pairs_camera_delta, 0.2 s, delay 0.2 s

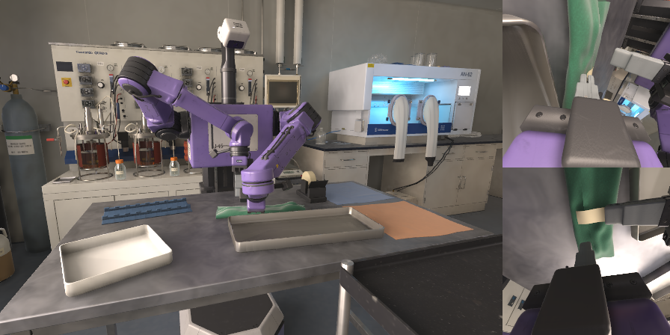R -39 84 918, 0 100 5, 4 5 -100, 0. L 10 118 866, -3 41 91, -2 -91 41, 2. Base. Camera 330, 0 -98 -20

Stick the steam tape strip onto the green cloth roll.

R: position x=+14 y=+20 z=+5 rotation rx=+0.0 ry=+0.2 rz=-0.1 | L: position x=+0 y=+0 z=+0 grip=-1
